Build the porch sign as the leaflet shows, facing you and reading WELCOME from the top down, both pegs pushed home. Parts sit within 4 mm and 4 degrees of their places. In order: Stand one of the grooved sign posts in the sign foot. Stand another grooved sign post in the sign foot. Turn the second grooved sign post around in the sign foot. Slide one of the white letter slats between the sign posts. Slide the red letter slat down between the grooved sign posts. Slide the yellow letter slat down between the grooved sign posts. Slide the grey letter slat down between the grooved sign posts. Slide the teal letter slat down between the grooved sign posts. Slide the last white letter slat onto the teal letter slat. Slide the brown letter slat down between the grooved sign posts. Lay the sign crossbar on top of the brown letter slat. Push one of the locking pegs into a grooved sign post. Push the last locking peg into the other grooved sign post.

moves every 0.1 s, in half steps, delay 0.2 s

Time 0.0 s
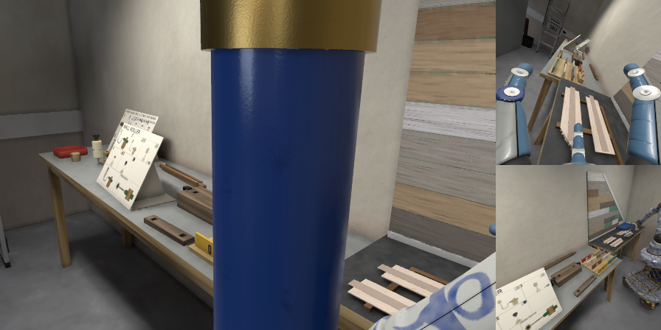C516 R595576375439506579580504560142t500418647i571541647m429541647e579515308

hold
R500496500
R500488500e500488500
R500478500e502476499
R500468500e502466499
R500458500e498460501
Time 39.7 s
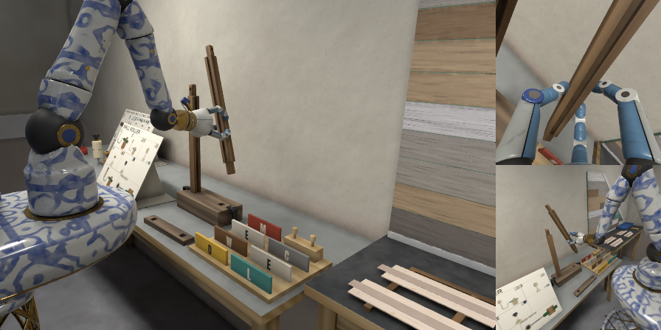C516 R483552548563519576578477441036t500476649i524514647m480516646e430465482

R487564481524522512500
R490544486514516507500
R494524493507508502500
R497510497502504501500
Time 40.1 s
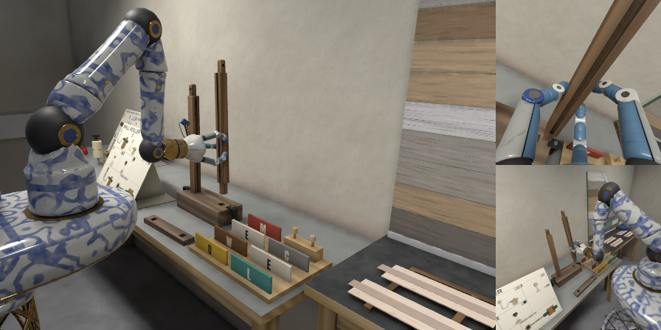C516 R481567544575511566566498425036t500476649i524515647m479516646e437480495

R500502500
R500500500
hold
hold
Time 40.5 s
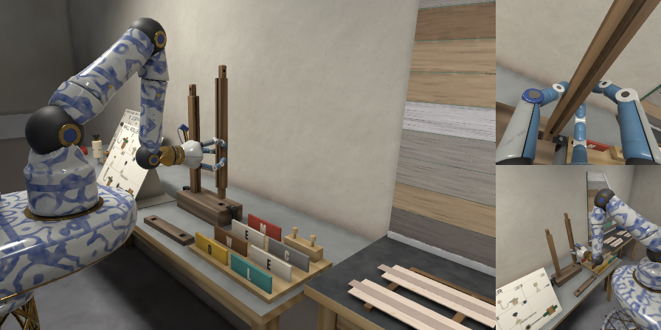C516 R481569543577511563564500423036t500476649i524515647m479516646e438481497

hold
R498502501502498499500
R499506502
R499510502502498499500
R499510502504498499500
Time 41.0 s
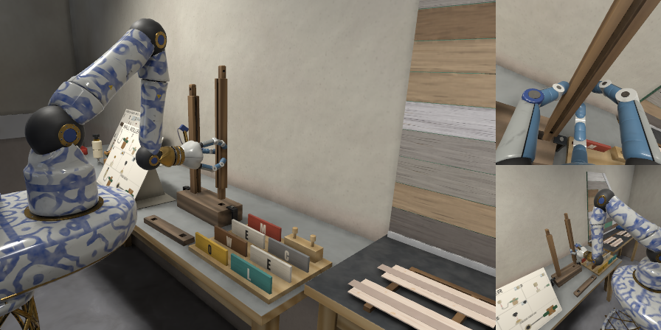C516 R480570544576510564564501424036t500476649i524515647m479516646e438482497

R499510502
R499510504504498499500
R499510504
R499510502502498499500
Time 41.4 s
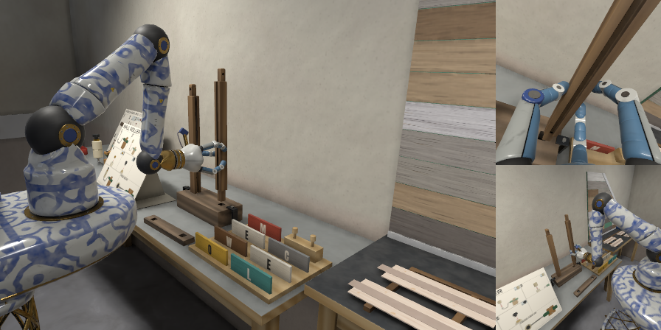C516 R480572544576509565565502424036t500476649i524515647m479516646e439485499

R499510502502498499500e499514511
R499510502
R499510502502500499500
R500510500
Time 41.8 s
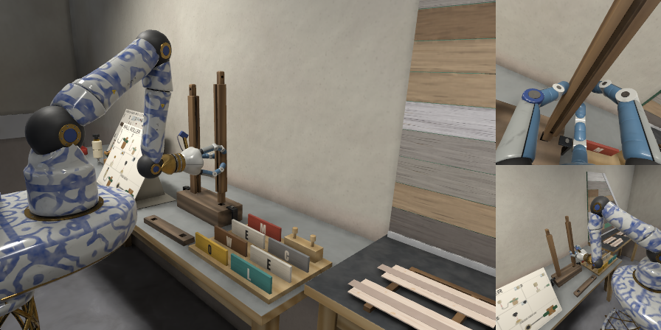C516 R480574545575507566566503425036t500476649i524515647m479516646e440489502

R500512500502500501500
R500512500
R500510500
R500510500
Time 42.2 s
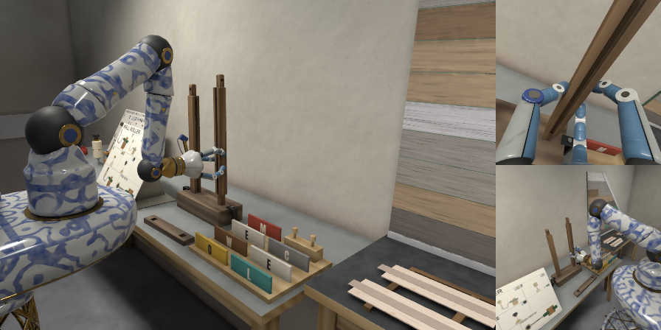C516 R480577545575507566566504425036t500476649i524514647m480516646e441492503

R499510498
R499510498
R500510500
R500512500
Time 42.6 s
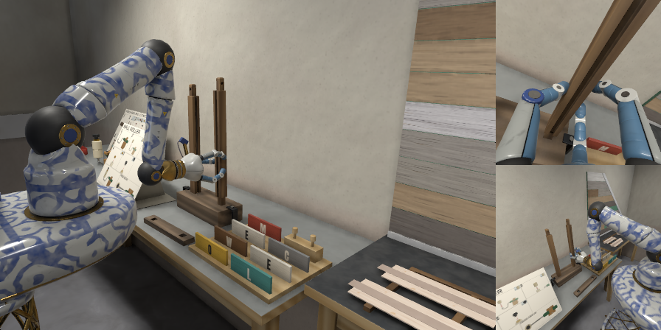C516 R480579545575507566566504425036t500476649i524514647m479516646e441494504

R500512500
R500510500
R500510500
R498510499
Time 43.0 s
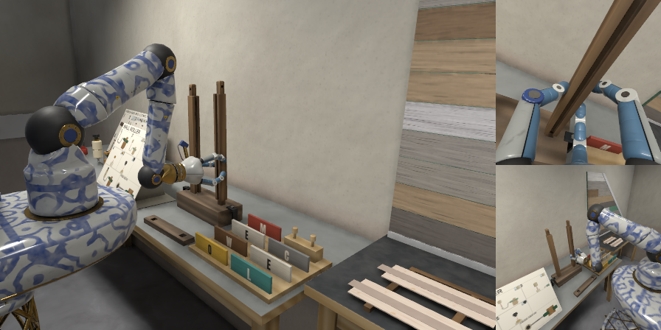C516 R480582545575507566566504425036t500476649i524514647m479516646e442497505

R498512499
R500510500
R500512500
R500512500
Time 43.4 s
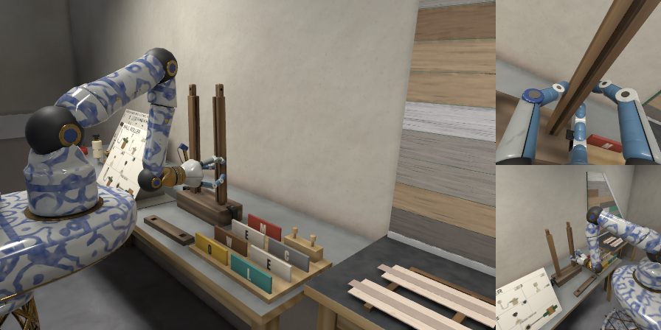C516 R480584545575507566566504425036t500476649i524514647m480516646e443500506

R500510500
R500510500
R499510498
hold
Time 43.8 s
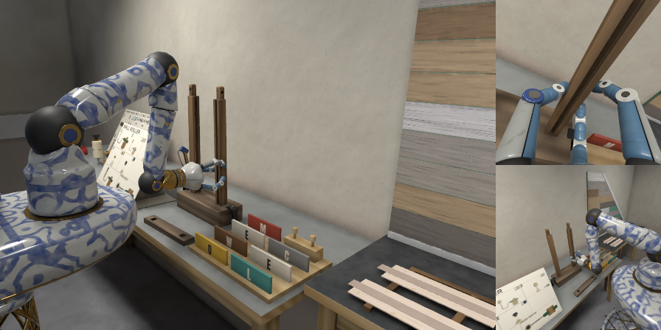C516 R480586545575506566566504425036t500476649i524515647m480516646e443502507

hold
Rt500523490i499499499m497498500
R499508498t500511496i499499500m498499500
R501508496t500499500i500499500m500499500
R502504493t500497501i500497500m499497500
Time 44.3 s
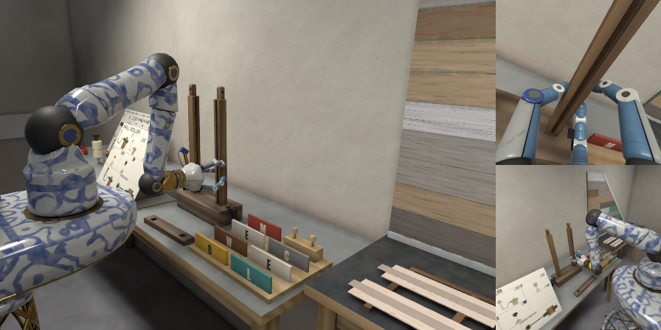C516 R480587545574506566566504425037t500477649i525517648m481519646e443503507

R499500490t500497500i500498499m498498500
R485498481t500498499i501499499m497500500
R472498472t500498499i503501500m497501500
R469496469t500490498i507503500m492502500
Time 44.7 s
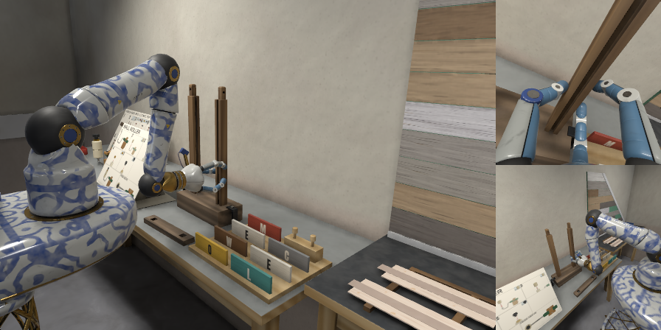C516 R480587544574507566566504425041t500472649i526516648m480518646e444503507

R479496475500496500500t500487498i510505499m487504500
R499496482497488503500t500486498i513507499m483505500
R516496490493480506500t500487499i515508499m483507500
R524494498492468508500t500490500i511506500m488505500
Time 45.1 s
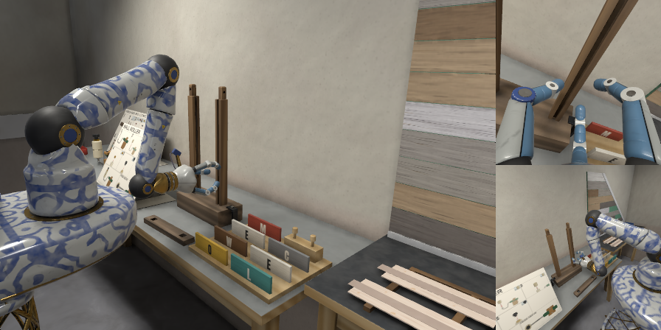C516 R474587538573508568568504427060t500461647i534520647m470520647e444502507

R527492507489458511500i505503500m494503500
R525492510489454513500i500499500m499500500e513456463
R525492510489450511500i498499500e515464465
R525494508490448509500e522478467
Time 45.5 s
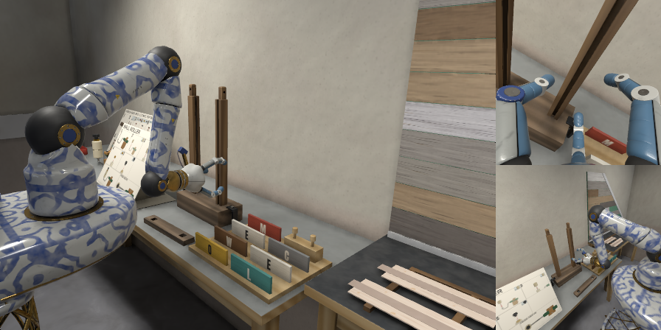C516 R479586539554517583583505445087t500450647i545526647m456526647e447494500

R524494506493448506500e527492470
R521496501497448503500e531508477
R519498495498446499500
R518498491499446496500
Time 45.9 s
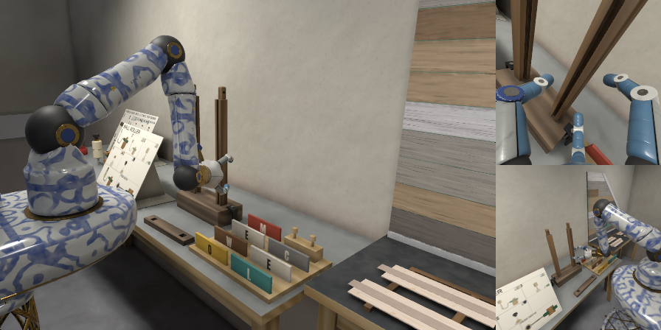C516 R482585541525523594596507473085t500449647i544525647m456525647e450492496

R515498488501446496500
R513498486501448496500
R513500486501448496500
R513498488503448495500
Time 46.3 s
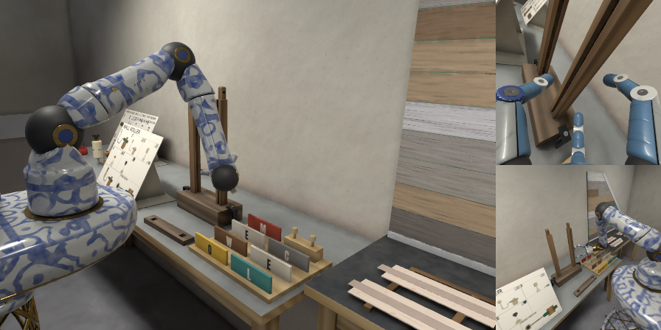C516 R485584539484524596599504515085t500449647i544525647m456525647e460499492

R514498490503448495500e537542477
R513498494501452498500e541538466
R516498498501458498500e540536462
R516498504501470498500e530534473
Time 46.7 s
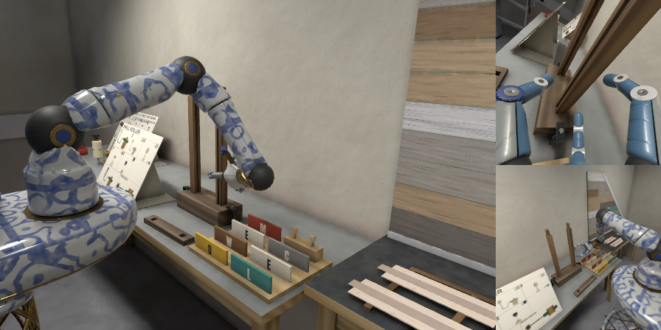C516 R487584536451524584586501550085t500449647i544525647m456525647e467507487

R515498508500482500500e519528485
R508498508500490500500e509518494
R503500505
hold
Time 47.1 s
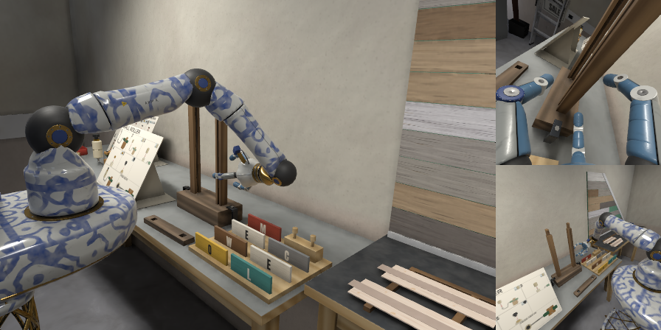C516 R490584537435524572575500567085t500449647i544525647m456525647e472513483

hold
R500498500
hold
hold
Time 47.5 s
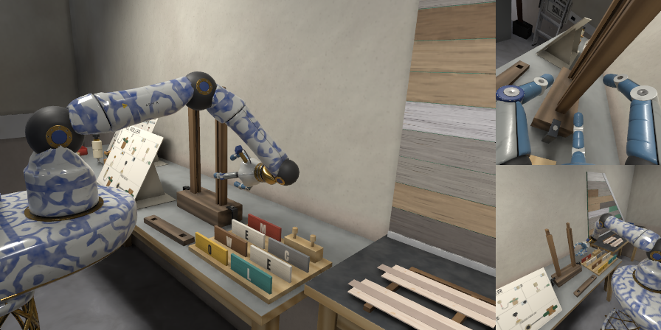C516 R490584537435524572574500567085t500449647i544525647m456525647e472514483

hold
R495504514
R491508527
R484512533
R480512532
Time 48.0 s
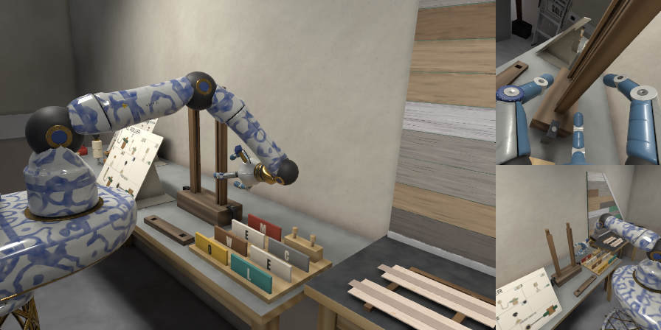C516 R489585540435524572574500567085t500449647i544525647m456525647e471514484

R478510527500502500500
R480506520
R488502509
R495500503
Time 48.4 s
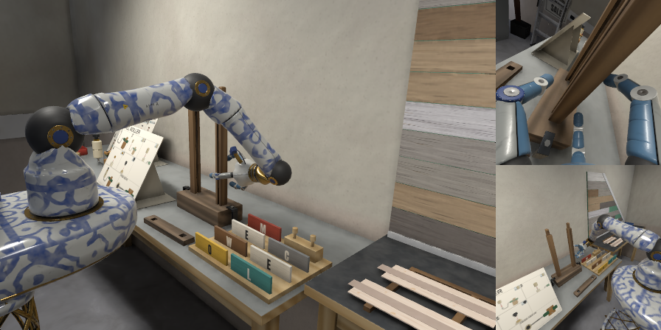C516 R485587546435524572574500567085t500449647i544525647m456525647e469514487

hold
hold
Rt500511500i492495500m510494500
Rt500515502i487492500m513493500
Rt500516502
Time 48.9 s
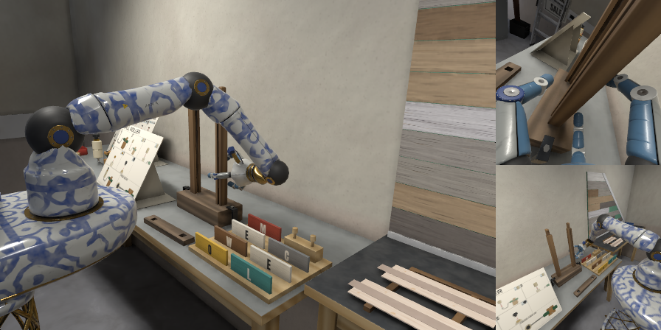C516 R484587546435524572575500567084t500450647i543525647m457525647e469514488

Rt500519499m508495500
Rt500521496m506496499
Rt500521495i497498500m506495499
Rt500519494i497498499m504494498
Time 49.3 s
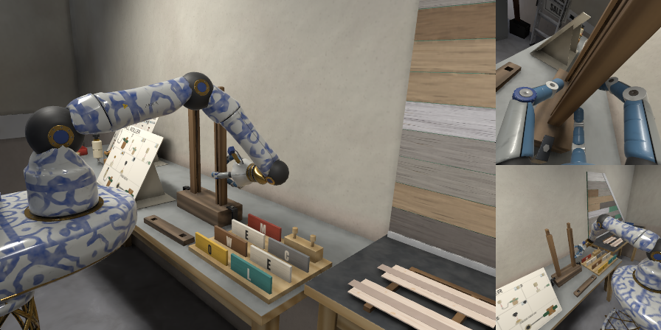C516 R484587546435524572575500567051t500473648i532519647m469519647e469514488

Rt500518494i497495498m503492498
Rt500519494i497491498m502488498
Rt500519493i498487497m501485497
Ri497484497m502484497
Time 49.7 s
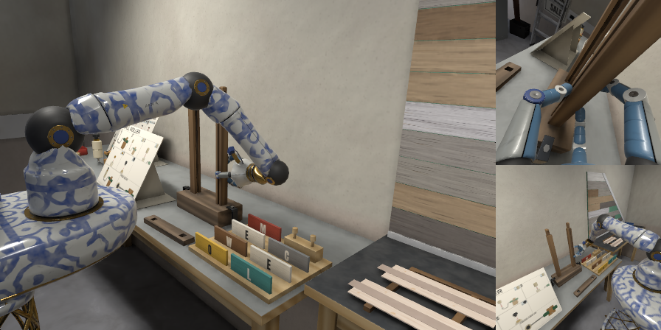C516 R484587546435524572575500567047t500481647i531522647m470522647e469514488

hold
R500498500
R500482500
R500464500
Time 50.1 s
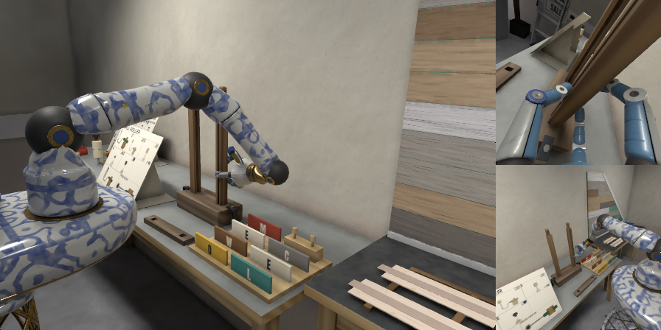C516 R484587546435524572574500567046t500481648i531521646m469520647e469514488

R500446500
R499440498500502500500
R499452498500512500500
R498470499501524502500
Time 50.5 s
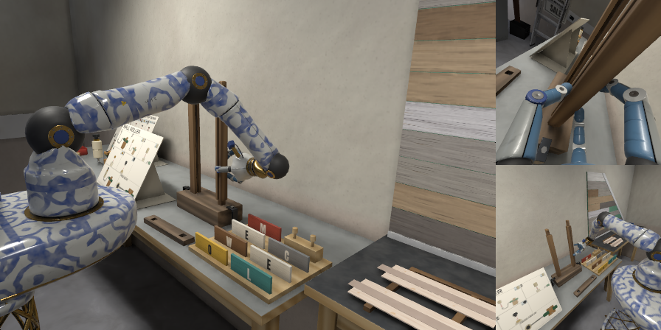C516 R484579546436524572575500567046t500480649i530521646m469520647e467506487

R495484497501538502500
R493492498500548500500
R491496496500554500500
R491498496500554500500i501496501m500498500
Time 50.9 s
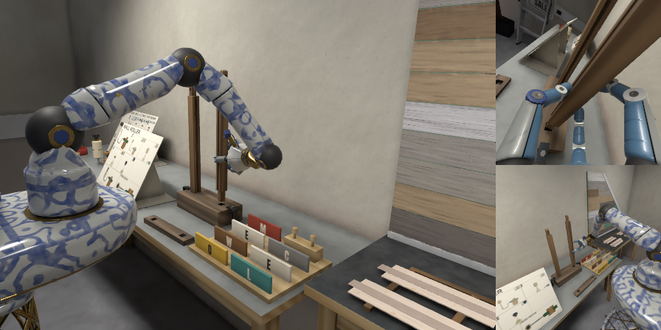C516 R484573546452524584587500549046t500480649i530521646m469520647e462494485

R493498498500554500500i502494501m501496500
R492498500500554500500i503490501m501493500e463458502
R492498500500556500500i501486499m501486499e461464508
R492498500500556500500i499484498m503483498e460470513
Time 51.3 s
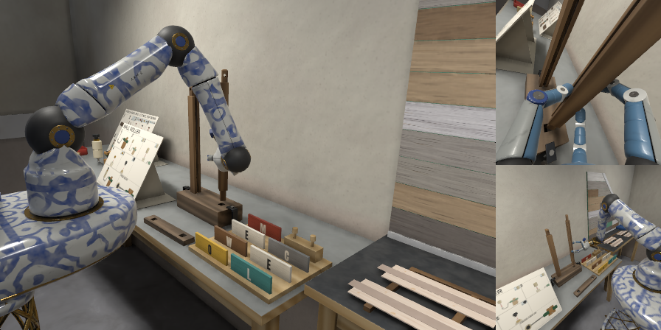C516 R483573546489524597599500512047t500484648i531524647m469524647e455484483

R492500500500556500500i497483497m506482497
R492500502498556501500
R493498504498556499500
R493498504499556498500
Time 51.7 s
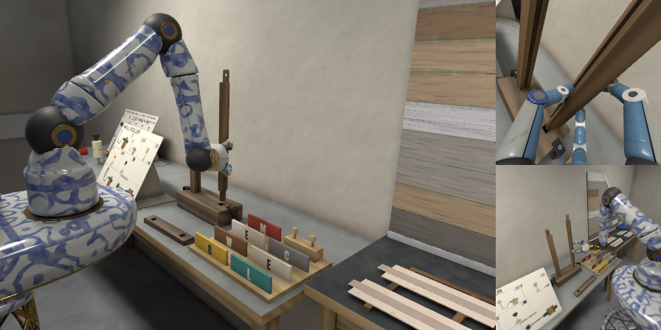C516 R483573546527524593596500472046t500483648i531521647m469522647e447478486

R493498506502554499500
R493498506502550499500e448500539
R495498505500538500500
R497498505500524500500
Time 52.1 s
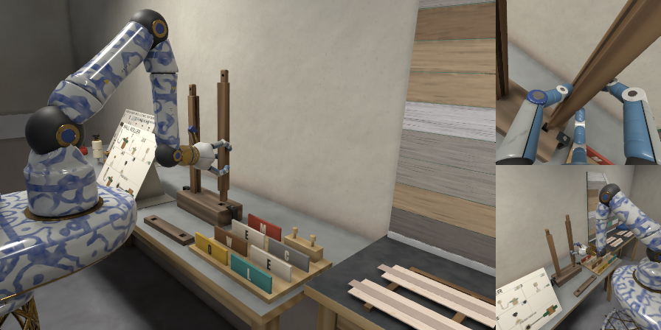C516 R482573546561525576578500437046t500482648i531520647m470522647e437477493

R499498504502514499500
hold
hold
hold
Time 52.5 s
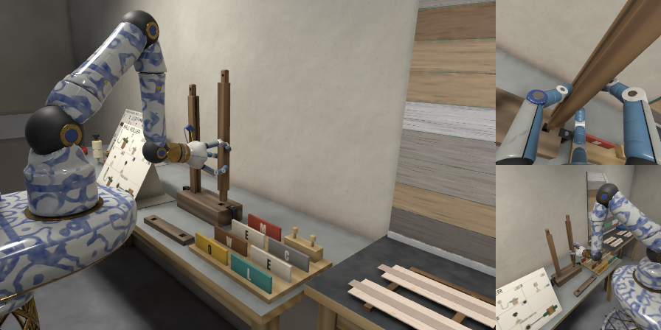C516 R482573546572524565567500426046t500482648i531520647m469522647e433478496

hold
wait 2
R498500501499502498500
R494502502499506498500
R492506502502508499500
